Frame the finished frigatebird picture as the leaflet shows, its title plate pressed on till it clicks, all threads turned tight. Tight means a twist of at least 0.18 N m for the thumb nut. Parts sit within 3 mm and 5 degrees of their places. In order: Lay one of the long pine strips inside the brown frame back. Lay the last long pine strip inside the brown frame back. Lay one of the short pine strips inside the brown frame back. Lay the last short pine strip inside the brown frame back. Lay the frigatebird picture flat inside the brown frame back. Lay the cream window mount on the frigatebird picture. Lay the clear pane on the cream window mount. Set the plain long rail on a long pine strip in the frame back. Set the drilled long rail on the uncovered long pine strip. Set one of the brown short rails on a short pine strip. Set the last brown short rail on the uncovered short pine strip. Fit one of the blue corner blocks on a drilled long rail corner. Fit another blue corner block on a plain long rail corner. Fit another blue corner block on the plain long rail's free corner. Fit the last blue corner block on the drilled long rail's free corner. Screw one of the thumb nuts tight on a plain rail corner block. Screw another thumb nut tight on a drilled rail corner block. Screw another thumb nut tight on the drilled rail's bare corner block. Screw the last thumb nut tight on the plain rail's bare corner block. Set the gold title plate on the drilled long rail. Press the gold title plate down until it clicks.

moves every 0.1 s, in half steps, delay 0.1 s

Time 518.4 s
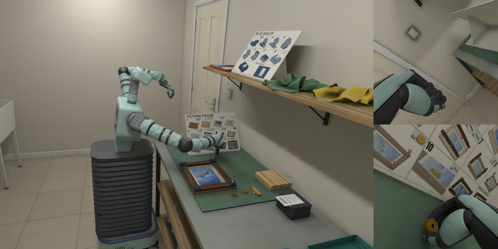C519 R560696652500600500521500598019t513524604i520555605m505555605e502645582 L468620773501600500404501473000t512464604i520459605m506457605e371570764

hold
hold
R498468498
R498436498
R498410498
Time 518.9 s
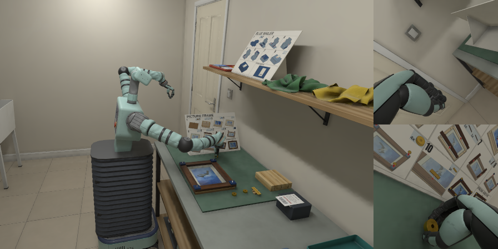C519 R560691652500600500521500598019t513523604i519554605m505554605e502642581 L468620773501600500404501473000t512464604i520459605m506457605e371570764

R496402498500498500500
R492432492500486500500
R488470484500474500500
R488492472500466500500t500510497
R489498464500464500500
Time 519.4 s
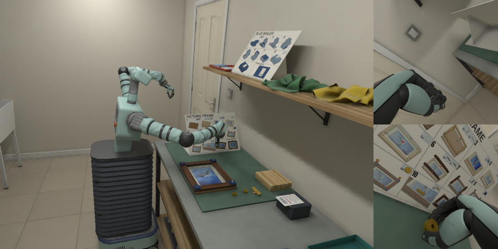C519 R559675650501600500508500600019t513523604i519554605m505554605e503636580 L468620773501600500404501473000t512464604i520459605m506457605e371570764

R489498460500464500500
R487498460500462500500
R487498462500462500500
R489498464498464500500
R489498462498464502500
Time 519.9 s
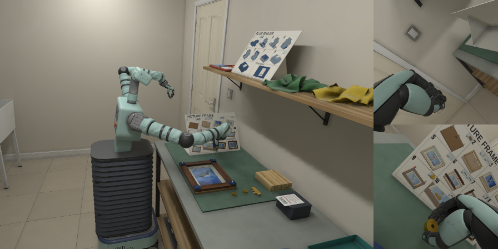C519 R556676639501600501473499596019t513523604i519554605m505554605e503636580 L468620773501600500404501473000t512464604i520459605m506457605e371570764

R489498462498462502500
R487498462498462500500
R487500462500464500500
R487498462500464500500
R489498464498464500500
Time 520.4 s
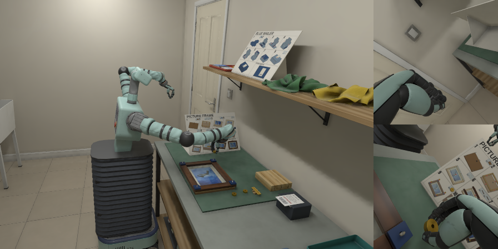C519 R553676629500600501441500581019t513523604i519554605m505554605e504635581 L468620773501600500404501473000t512464604i520459605m506457605e371570764

R490498470498470500500t499510498i500496499
R490498478500478500500
hold
R496496496
R498496498498500500500
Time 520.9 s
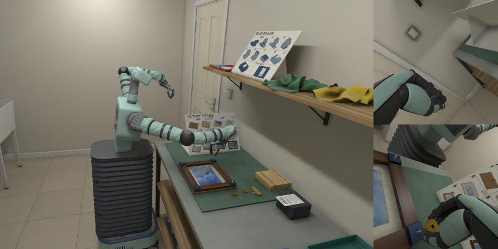C519 R552676623500600501426500567019t512523604i520554605m505555605e504634581 L468620773501600500404501473000t512464604i520459605m506457605e371570764

hold
Rt501509498m500495498
Rt501508498i499497499
hold
R496496500m500496498
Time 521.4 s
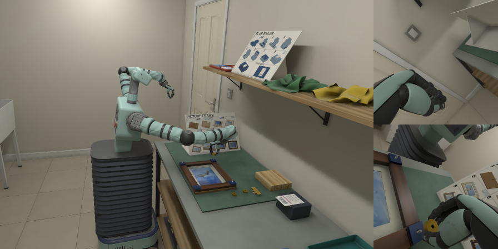C519 R552676623500600500426500567019t512523604i520554605m505555605e504634582 L468620773501600500404501473000t512464604i520459605m506457605e371570764

R494496502t501509498m500495498
Rt501510497
Ri500496498
hold
hold
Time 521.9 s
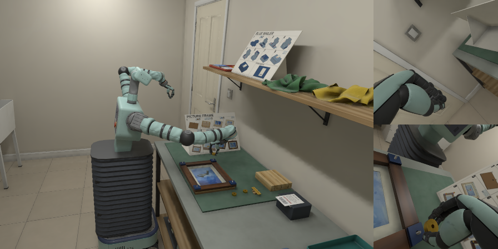C519 R551676623500600500426500567019t512523604i520554605m506555605e504634581 L468620773501600500404501473000t512464604i520459605m506457605e371570764

R498512498
R500526498
R500524498
R498516498
R496508498
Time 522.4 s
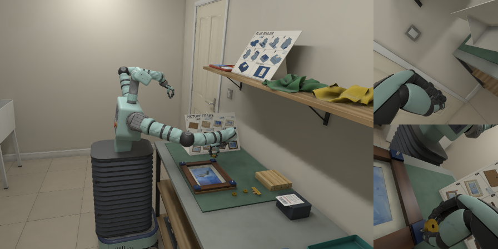C519 R552681623500600500426500567019t512523604i520554604m506555605e504637582 L468620773501600500404501473000t512464604i520459605m506457605e371570764

R496504500
R498502500
R500500500
R498498502
R494498502
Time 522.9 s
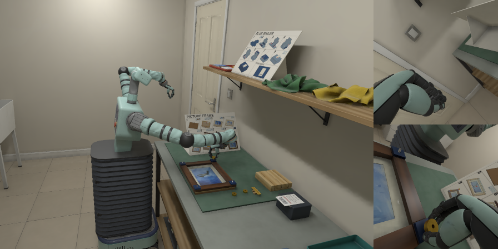C519 R552683623500600500426500567019t512523604i520554604m506555605e504638583 L468620773501600500404501473000t512464604i520459605m506457605e371570764

R494498498
R496496494
R498496496
R500498498
hold
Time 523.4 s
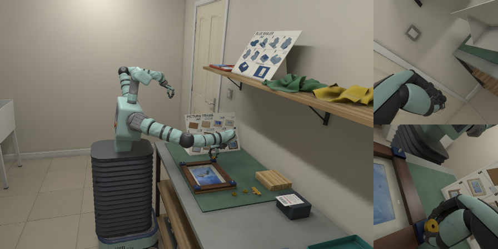C519 R552683622500600500426500567019t512523604i520554604m506555605e504638582 L468620773501600500404501473000t512464604i520459605m506457605e371570764

R498500500
hold
hold
hold
R496500500
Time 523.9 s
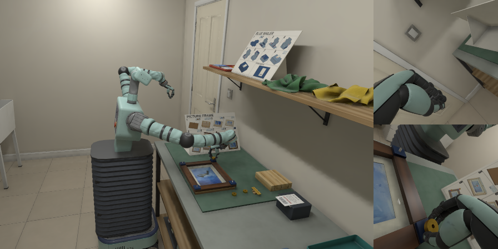C519 R552684623500600500426500567019t512523604i520554604m506555605e504638583 L468620773501600500404501473000t512464604i520459605m506457605e371570764

R496502502
Rt502510498i499496500m499494498
R498498500
hold
hold
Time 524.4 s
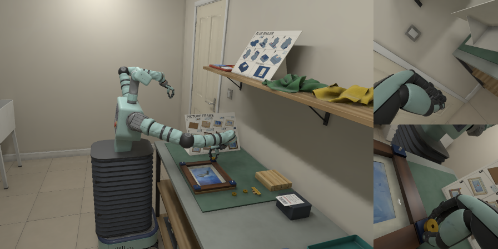C519 R552684623500600500426500567019t513523604i520554605m505555605e504638583 L468620773501600500404501473000t512464604i520459605m506457605e371570764

R498498500500508500500t501508498i499497499m500496498
R498498500500520500500t500503500i500499500m500499500
R498498500500542500500t500501500e485502462
R498498498500564500500
R498498498502584500500i500499500m500499500
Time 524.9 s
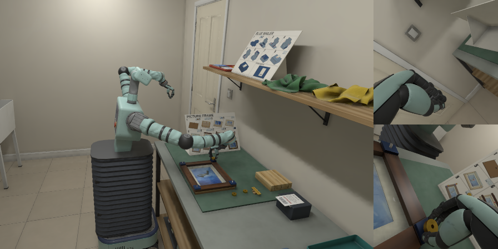C519 R552684623500600499444501583020t512522605i520554605m505555605e500639574 L468620773501600500404501473000t512464604i520459605m506457605e371570764

R498498498502598500500
R498498498500604500500
R498498498500606498500
R498498498502606498500t501503499m500498499
R498498498502606498500
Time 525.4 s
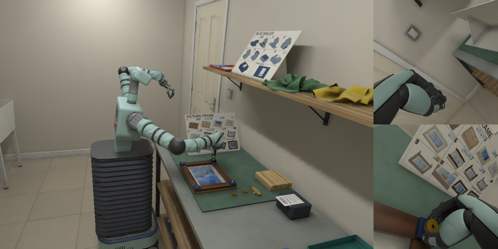C519 R552684623500600499533501594021t512522605i521555606m505555606e488635555 L468620773501600500404501473000t512464604i520459605m506457605e371570764

R498498498502604500500t501503499i499498499
R498498500502604500500m500497499
R498496500500606498500i499497499
R498496498500606498500t501502500i499498499m501498499
R500496498500606498500t501505499i499497499m500497499
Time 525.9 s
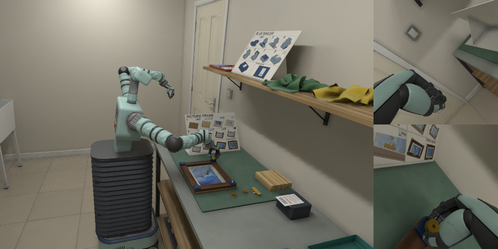C519 R551685623499600500597501525020t512523604i520555605m505556605e489633555 L468620773501600500404501473000t512464604i520459605m506457605e371570764

R498496498498606498500t501509498i499495499m500495498
R498496498498600498500e547506569
R498496500498588500500i499494499
R500494500498562500500
R498494500498532500500t501506499i499496499m500497499
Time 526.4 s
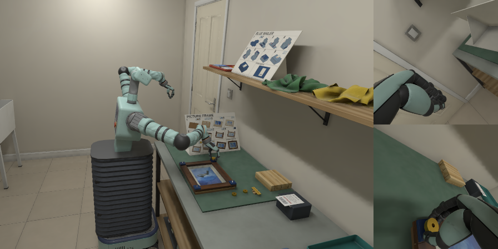C519 R551685623500600501580501440019t512524604i520555605m505555605e499634570 L468620773501600500404501473000t512464604i520459605m506457605e371570764

R498494498498506500500t501502500i500499500m500499500
R498496498498486500500t501500500i500501500m500501500
R498496498498460500500t501499500i500502500
R498496498500436500500t500498500i500502500m500502500
R498498498502416500500i500502500m500502500
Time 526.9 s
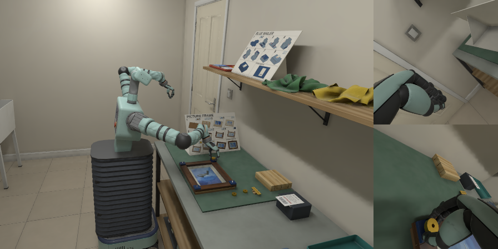C519 R551684623500600500587500451022t513522604i520557606m505556605e496635565 L468620773501600500404501473000t512464604i520459605m506457605e371570764

R498498500500402500500
R498498500500394500500
R498496498502394500500t500499500m500501500
R498496498502394500500
R500496498502394500500
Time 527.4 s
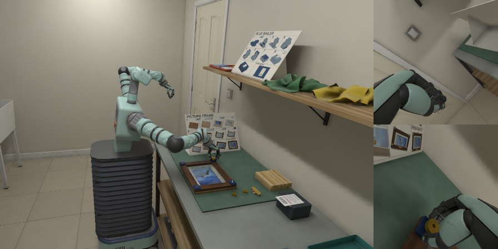C519 R551684623499600499591501542025t512521604i520559606m505559605e487632553 L468620773501600500404501473000t512464604i520459605m506457605e371570764

R502496498502396500500
R500496500502398500500
R500496500502396500500
R498496500502394500500
R496496502502394500500
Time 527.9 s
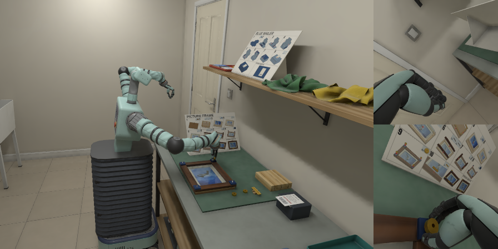C519 R552684622499600500516500599026t512520604i520559606m505559605e492638560 L468620773501600500404501473000t512464604i520459605m506457605e371570764

R498496502500396498500
R498498502498400498500
R496496500498412500500t501503500i500496500m500497500
R496494500498440500500i500497499m500499499
R498494500496468498500t501507499i499495499m500497499
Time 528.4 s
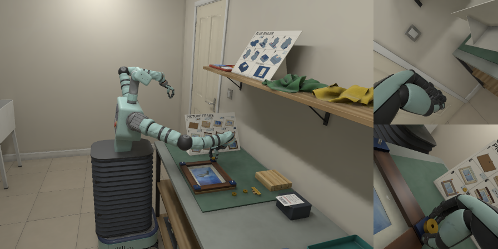C519 R552684623500600502433498575024t513521605i520557606m505558605e503638581 L468620773501600500404501473000t512464604i520459605m506457605e371570764

R496496498496492498500t500510498i499496499m500497499
R496496498498514500500
R498496500500542500500t500510497i500496499m500497499
R496496500500566500500t501510498i500495499
R496496500500584500500e463500423
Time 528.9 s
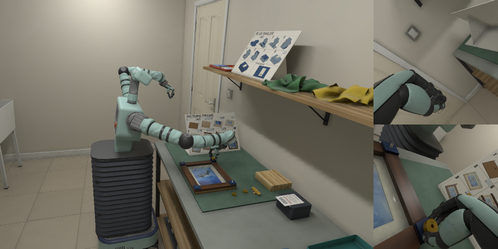C519 R552684623500600500444500583020t512523604i520555605m505555604e500639574 L468620773501600500404501473000t512464604i520459605m506457605e371570764

R498496500500598500500m500497500
R498496500500604500500t502509498
R498496500502604500500m500496499
R498496500502606498500
R498498500500606498500t503506498i499497499m500498499
